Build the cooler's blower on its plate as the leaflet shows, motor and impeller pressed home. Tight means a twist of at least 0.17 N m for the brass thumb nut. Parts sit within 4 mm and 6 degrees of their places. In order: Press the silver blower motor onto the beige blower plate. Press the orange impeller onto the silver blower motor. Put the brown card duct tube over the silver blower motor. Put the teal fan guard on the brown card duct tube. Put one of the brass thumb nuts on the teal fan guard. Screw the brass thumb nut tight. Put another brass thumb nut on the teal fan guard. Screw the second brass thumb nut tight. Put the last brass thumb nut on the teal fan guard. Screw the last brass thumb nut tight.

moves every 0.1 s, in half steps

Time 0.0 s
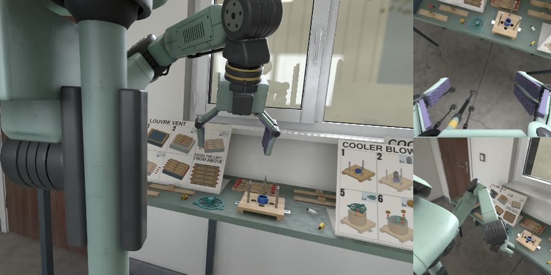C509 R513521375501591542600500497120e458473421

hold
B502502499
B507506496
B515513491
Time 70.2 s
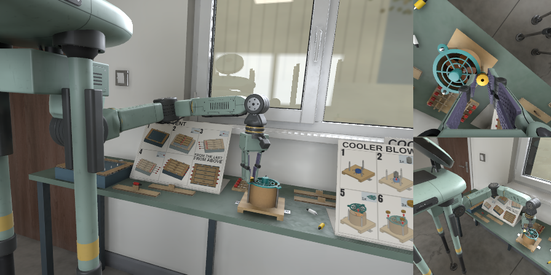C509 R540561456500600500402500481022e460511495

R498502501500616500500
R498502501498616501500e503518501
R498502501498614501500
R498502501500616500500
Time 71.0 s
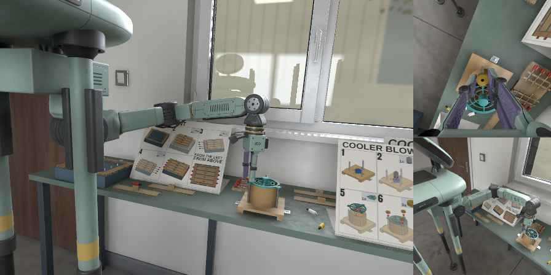C509 R540561456500600500497500600022e460515496

R498502501500566500500
R498502501500536500500
hold
hold
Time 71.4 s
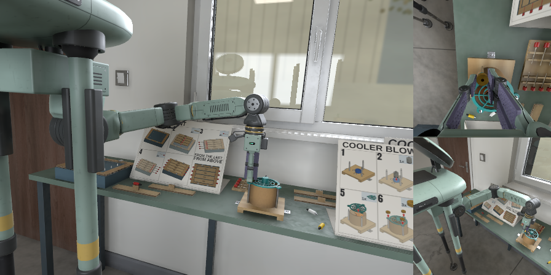C509 R540561456500600500528500596022e460516496

R498502501500474500510
R498502501500446500509e502502499
R498502501500416500500
R502500499500392500500
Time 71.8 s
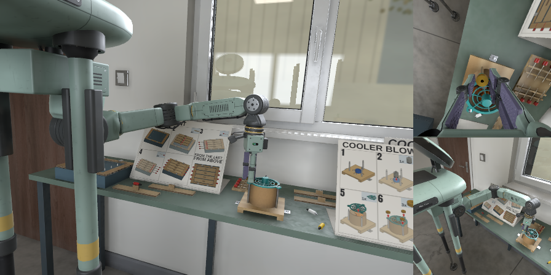C509 R540562456500600500491500600031e460516496

R503498501500384500500
R503498501500380500500
R501500502500382500500e500496500
R500500500500384500500
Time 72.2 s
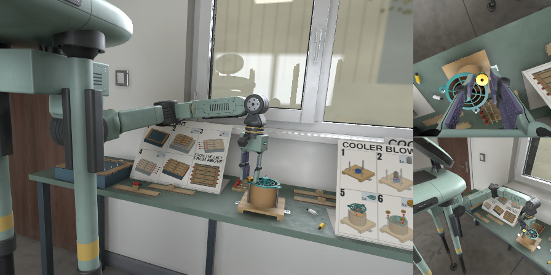C509 R540561456500600500417500556031e460514496

R500500500500384500500
R500500500500384500500
R501500502500382500500
R499500503500380500500
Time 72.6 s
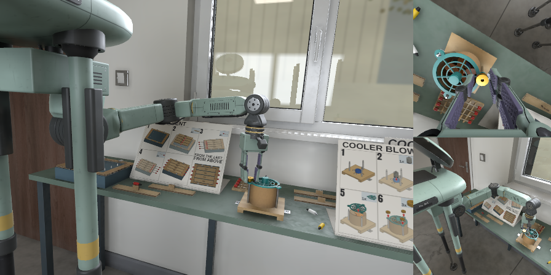C509 R540562456500600500404500471031e460511495

R498500501500382500500
R500500500500380500500
R500500500500384500500e496496501
R498500501500384500500
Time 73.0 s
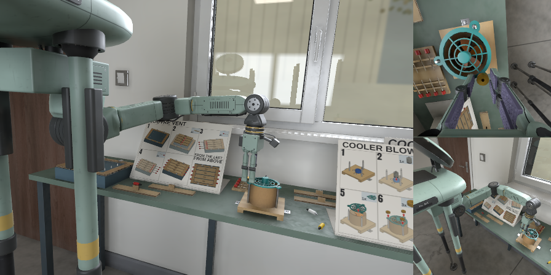C509 R540561457500600500462500407031e459509496

R498500501500384500500
R500500500500384500500
R499500498500384500500
R500498500500382500500
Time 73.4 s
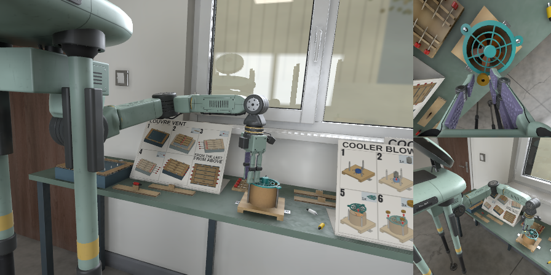C509 R540562457500600500547500412031e458505495

R500500500500382500500
R500500500500384500500
R499500498500382500500
R497500499501380502500
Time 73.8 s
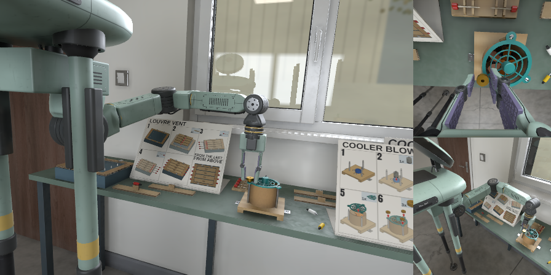C509 R540562456500600500598500482031e457501494

R499500498500384500500e502482493
R502500499500386500500
R500500500500408500500
R500498500500436500484
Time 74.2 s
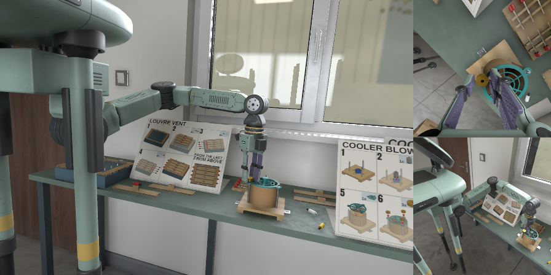C509 R540562456500600500581500559031e457496493

R500500500500490500500
R500500500500542500500
R500500500500582500500
R498500501500606500500
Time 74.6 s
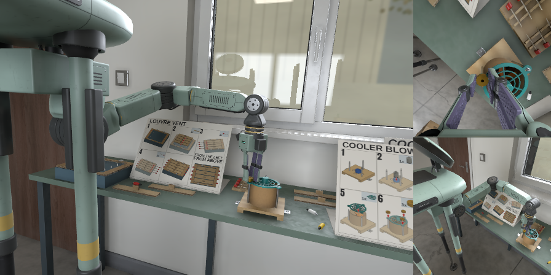C509 R540562456500600500587500549023e457497493

R498500501500618500500
R498500501500618500500e503530507
R498500501500618500490
R498500501498618501500
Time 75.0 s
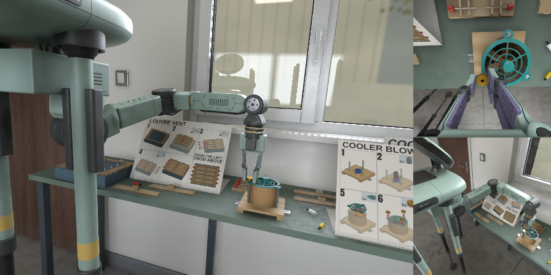C509 R540562456500600500594500465022e458503495

R498500501500620500500
R498500501500618500500
R498500501500620500500
R498500501501620502500
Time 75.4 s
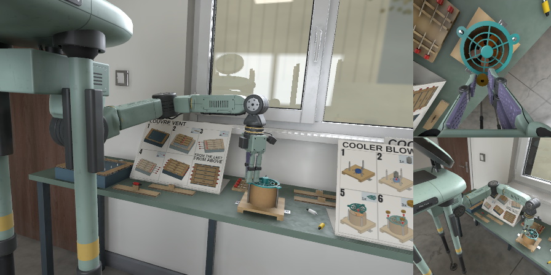C509 R540562456501600500519500402022e458507495

R498500501501618502500
R498500501501620502500
R498500501500620500500
R498500501500618500500
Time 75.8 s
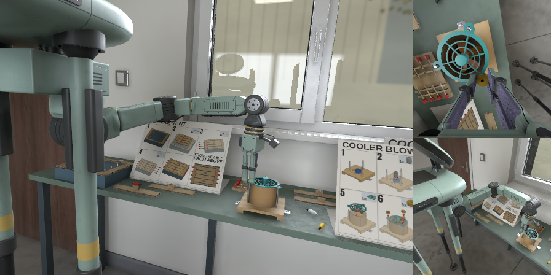C509 R540562456500600500435500424022e459510496

R498500501500616500500
R498500501500618500500e504518500
R498500501500618500500
R498500501500620500500
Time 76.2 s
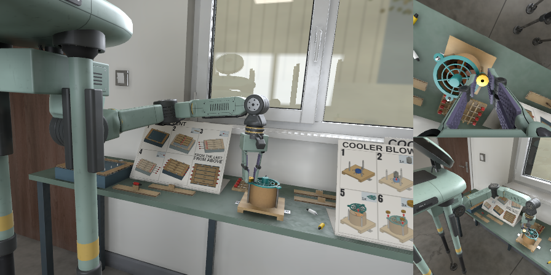C509 R540562456500600499400500501022e460513496

R499500503502620499500
R499500503500618500500
R499500503500620500500
R498500501500620500500
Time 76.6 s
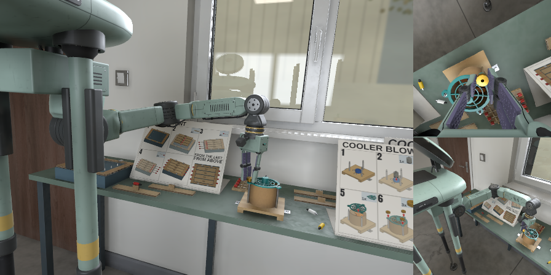C509 R540562456500600500439500579022e460514496

R498500501500618500500
R498500501499612498500
R498500501499594498500
R500500500500568500500
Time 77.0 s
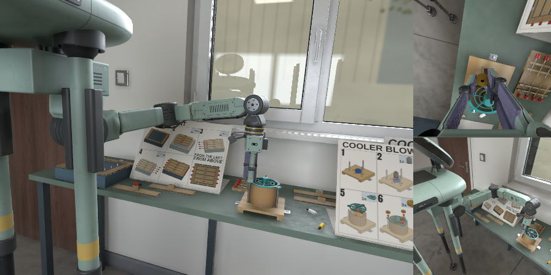C509 R540562456500600500516500599022e460516496

R500500500500538500500e504508499
hold
hold
hold
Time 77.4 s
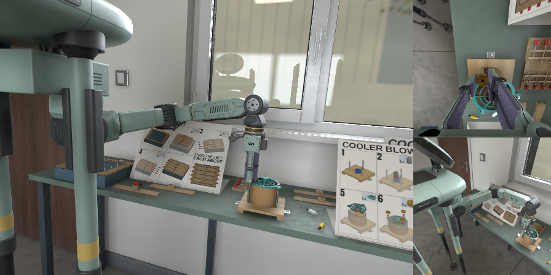C509 R540562456500600500532500595022e460517496

R500500500500474500510
R500500500500444500509
R500500500500414500500
R500500500500394500500
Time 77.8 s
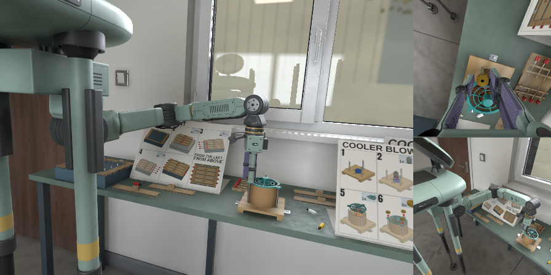C509 R540562456500600500495500600031e460516496

R501500502500384500500
R501498502500380500500e500496500
R501498502500380500500
R502500499500382500500
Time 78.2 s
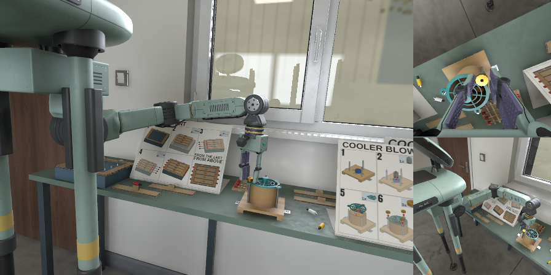C509 R540562456500600500427500568031e460514496

R501500502500382500500
R500500500500384500500
R500500500500382500500
R500500500500382500500
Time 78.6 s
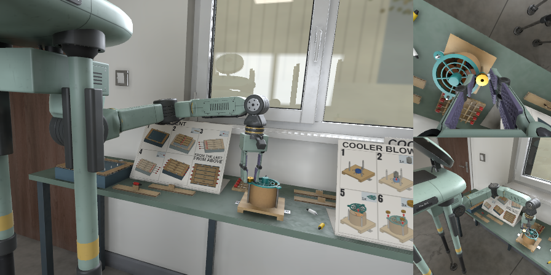C509 R540562456500600500403500475031e460511496

R499500503500380500500e496496501
R499500503500380500500
R500500500500382500500
R500500500500384500500
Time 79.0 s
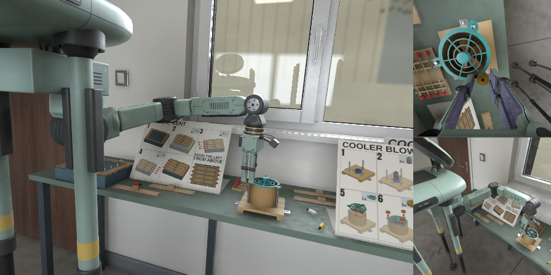C509 R540562457500600500459500409031e459509496

R498500501500382500500
R498500501500382500500
R499500498500380500500
R499500498500382500500
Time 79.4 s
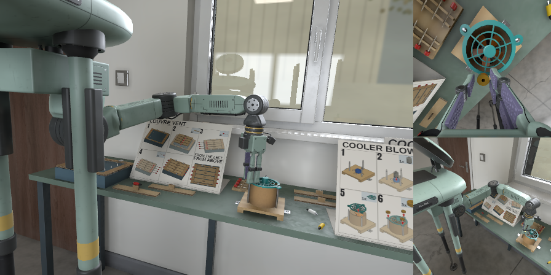C509 R540562457500600500545500411031e458506495

R499500498500380500500e499490498
R500500500500382500500
R500500500500382500500
R499498498500384500500
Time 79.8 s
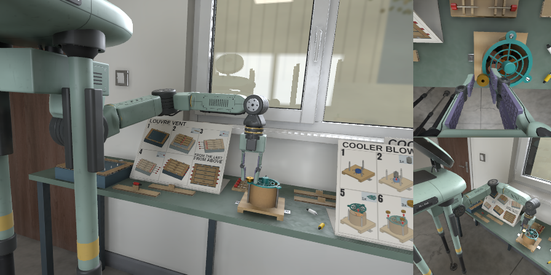C509 R540562456500600500598500480031e458502495

R499500498500382500500
R500500500500386500500
R500500500500406500500
R502498499500436500484
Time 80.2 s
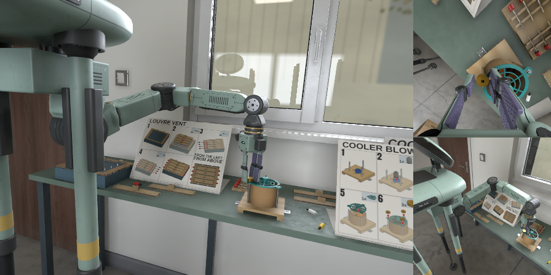C509 R540562456500600500582500558031e457497493

R500500500500488500500
R500500500498542501500
R498500501498582501500
R498500501500608500500
